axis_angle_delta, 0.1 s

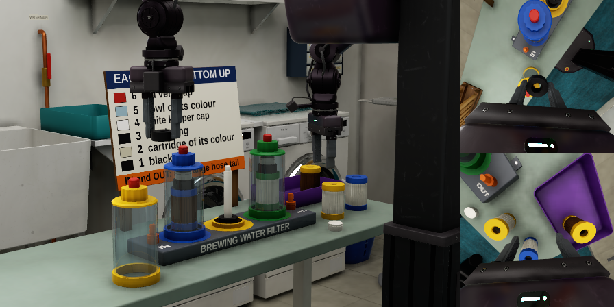R 444 -377 905, 0 -1 -100, 89 -46 0, 76. L 337 225 1048, 0 0 -100, -89 -46 0, 42. Base. Camera -693 1011 1218, 72 -67 -16, -68 -73 0

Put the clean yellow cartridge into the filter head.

right position: -4.1 2.8 -0.3; rotation: 0.68 0.73 0.05 0.3
left position: 0.0 0.0 0.0; rotation: -0.90 -0.43 -0.04 0.1; gripper: 3.2
base: 0.0 0.0 0.0
